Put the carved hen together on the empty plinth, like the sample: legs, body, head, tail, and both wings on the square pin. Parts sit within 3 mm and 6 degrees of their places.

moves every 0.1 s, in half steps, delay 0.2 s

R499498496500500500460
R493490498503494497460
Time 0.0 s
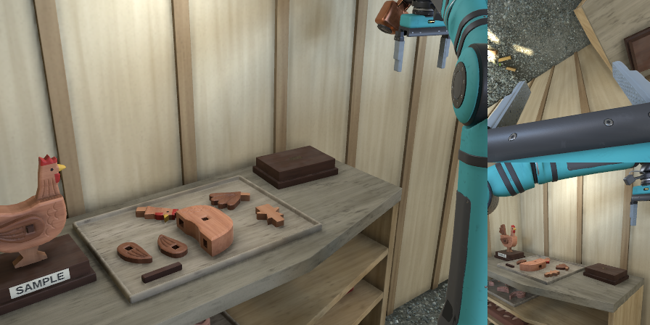C522 R607570569500600500404500473110

R482478496507484494460
R461480494510472489473
R442496491508458485500
R427520489506450482500
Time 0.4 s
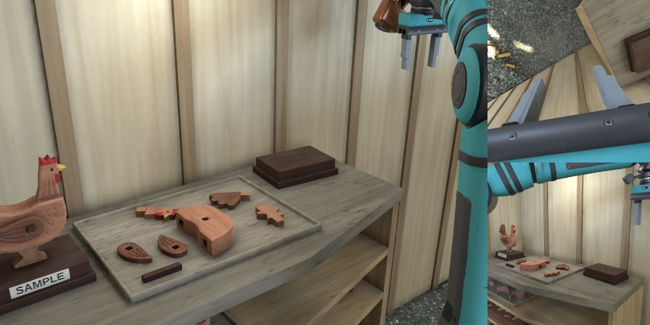C522 R606569569502600502405502468057

R415538485501446481500
R411550485497446482500
R409556485495446483500
R409560485493446483500
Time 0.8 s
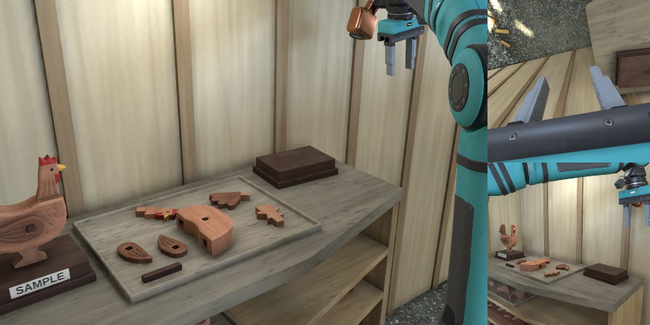C522 R593573567511599507420513442056

R409562485493446483500
R409564485493446483500
R409564485493446483500
R411566485493448483500
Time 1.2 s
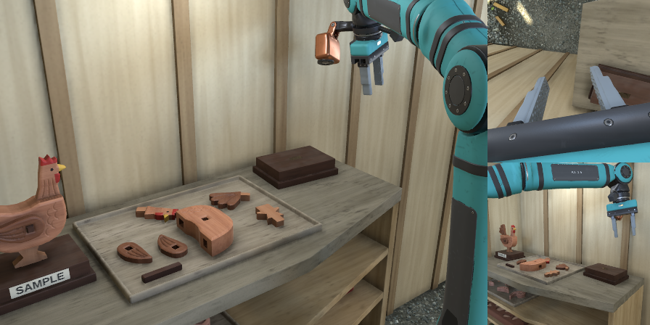C522 R578583565520598508444518419056

R411566487491448484500
R413566486491448482500
R411566487491446482500
R414568488491446482500
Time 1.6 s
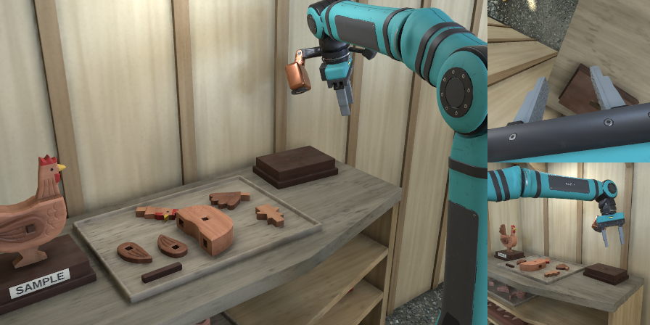C522 R562595563527596511475518405056

R416568489491446482500
R421568490491446482500
R425566491491448482500
R433560491491450482500
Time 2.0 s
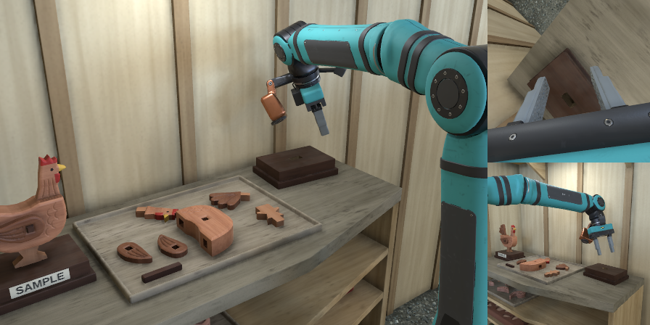C522 R547608562534593515509513401056

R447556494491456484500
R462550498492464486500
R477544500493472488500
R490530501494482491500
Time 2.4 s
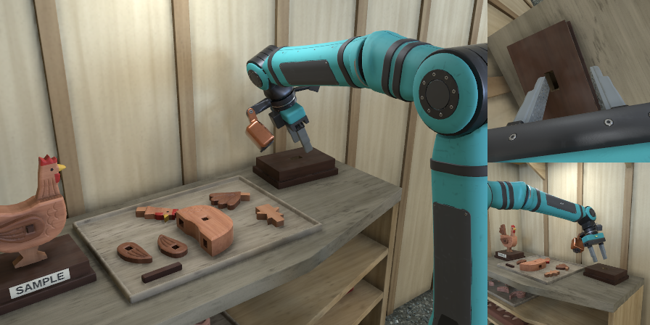C522 R536618561539589521538505408056

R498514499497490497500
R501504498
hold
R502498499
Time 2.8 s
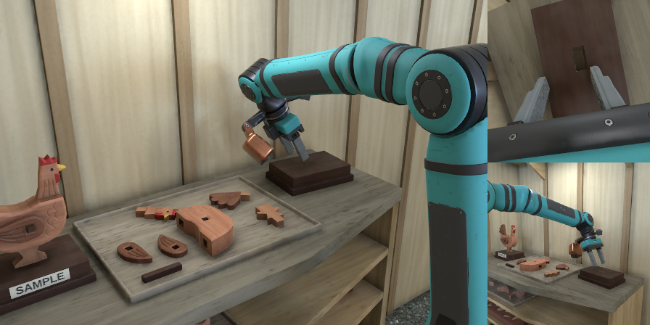C522 R533624561541588523548500412056

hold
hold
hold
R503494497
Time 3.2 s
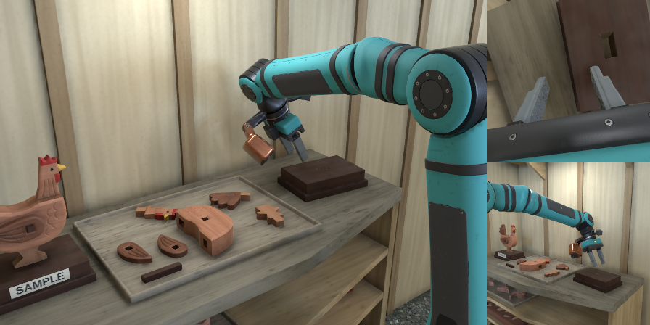C522 R533624562541588523548500412056

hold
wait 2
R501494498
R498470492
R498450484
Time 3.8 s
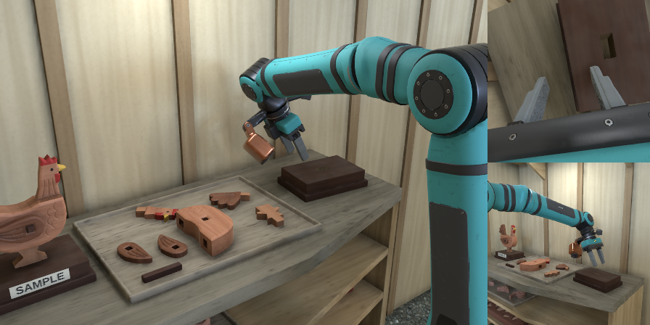C522 R534623561541588523548500412056

R516460475500502500500
R540492473
R551526482500502500500
R544538492
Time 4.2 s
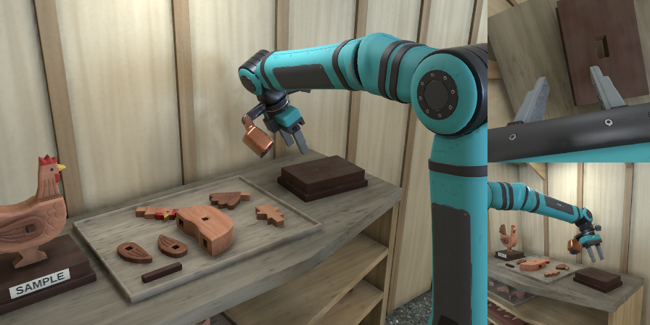C522 R534618559541588523548500412056

R525530500
hold
R504502499
hold
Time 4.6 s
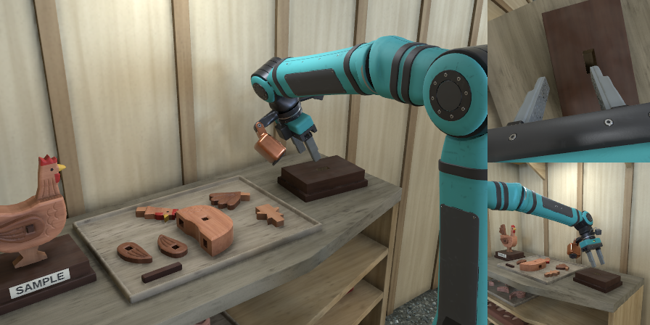C522 R541623557541588522547500412056

hold
R506506500
R509516504
R514522505
R512522505
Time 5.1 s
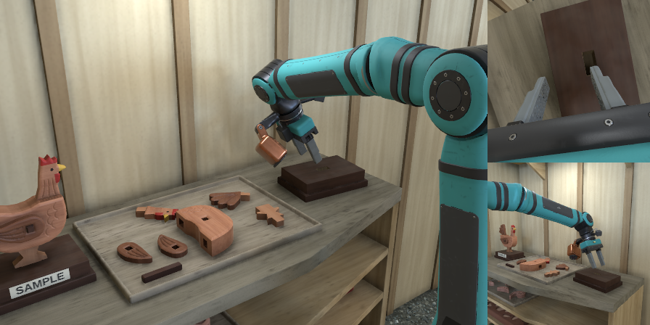C522 R541624557541588522547500412056

R511516503
R507512502
R507508502
R506508500
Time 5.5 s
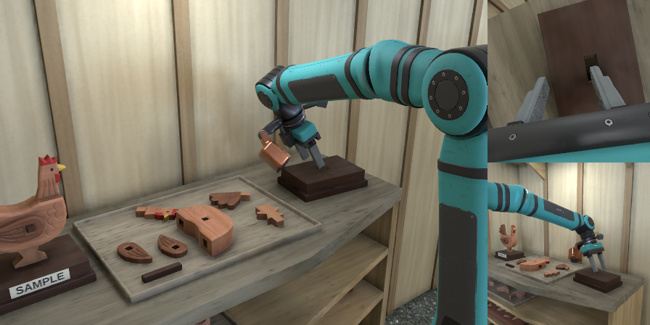C522 R543628558541588522547500412056

R509510502
R509512502
R509512502
R506510500
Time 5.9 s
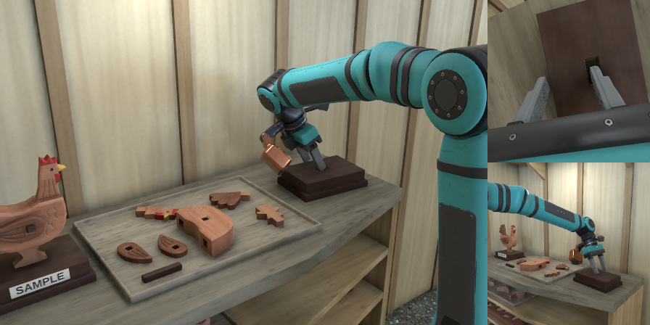C522 R544630559541588522547500412056

hold
R502500499
hold
R502498499500500500460
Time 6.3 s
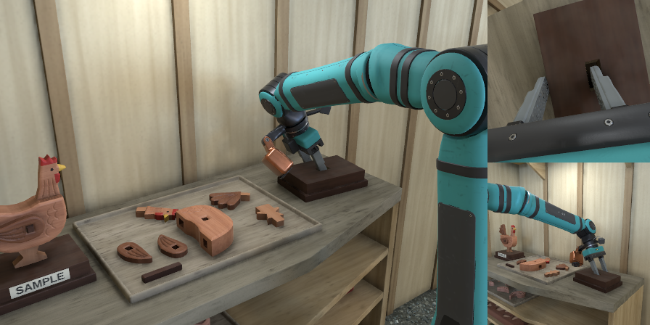C522 R545632559541588522547500412056

R502498499500500500460
R502498499500500500460
R501498498500500500490
R502498499500500500490
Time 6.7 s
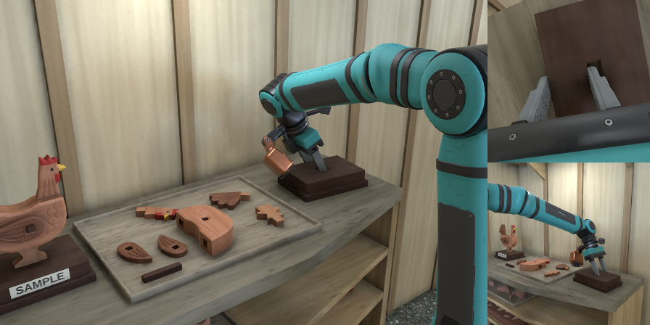C522 R545632559541588522547500412050

R502498499500500500490
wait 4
R501496498
R501492498
R501488498
R502486499
R499484498500492500500
R499484496500482500500
R498486494499470498500
R500488492499462498500
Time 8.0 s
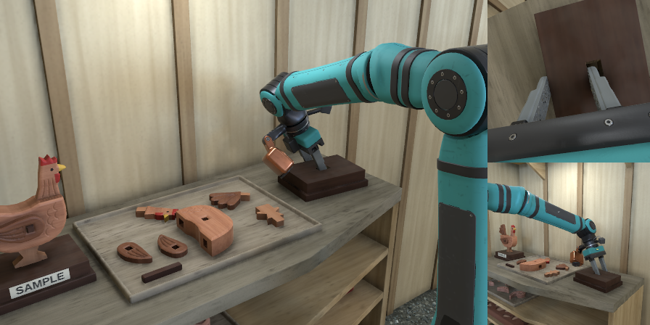C522 R545631560540588523548501412050

R499492490498456499500
R499486488498452499500
R499486488499448498500
R501488487499446498500
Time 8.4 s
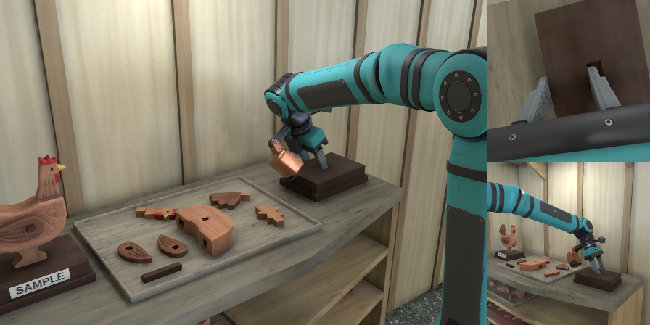C522 R545631559535588532566501425050

R502492485499448498500
R502492485499448498500
R504492484499450498500
R507492486499450496500
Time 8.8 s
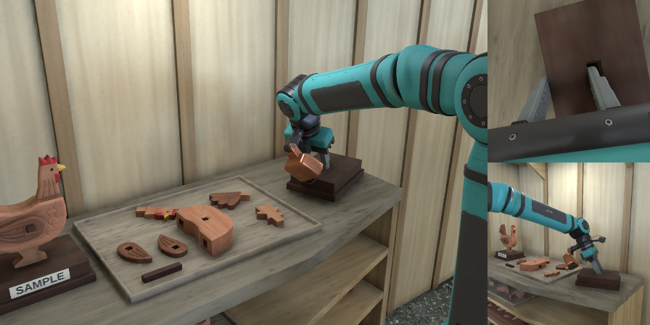C522 R545630557522588541586502450050

R507490486499454496500
R507492488499460496500
R505490488499468498500
R506494490499474498500
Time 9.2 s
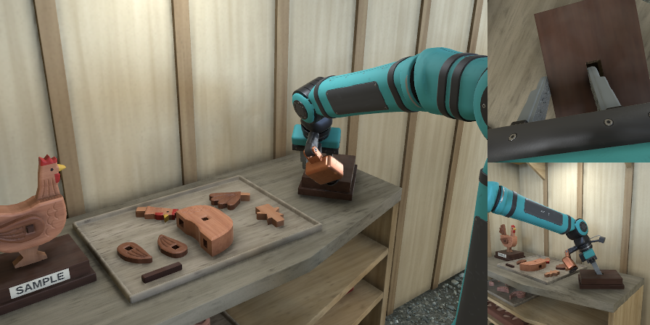C522 R545630555509588546598501478050

R504498493501484498500
R503502495
R501502496
R499500498
